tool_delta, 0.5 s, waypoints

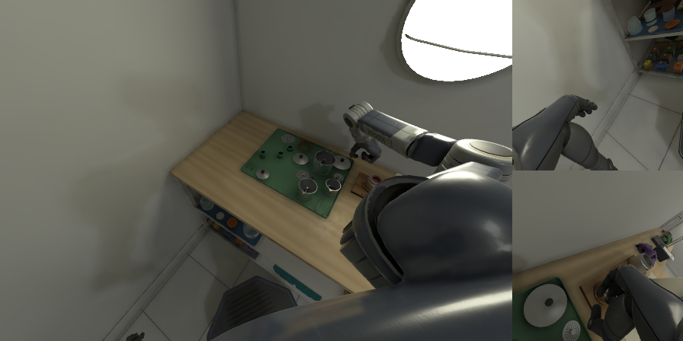R 422 576 496, -8 100 1, 99 8 -11, 5, tips 17 32 106, 18 62 108, 6 43 74, -10 40 66, -21 39 60. L -376 859 -126, 0 100 0, 50 0 -87, 96, tips 15 12 123, 21 -106 124, 4 -106 125, -13 -107 122, -28 -104 102. Base. Camera 1492, 0 80 60, 100 0 0

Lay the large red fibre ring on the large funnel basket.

R590362532494497431499t500500500i500500501m500500500r500500500l500500500 L500500500500500500500 B500500500
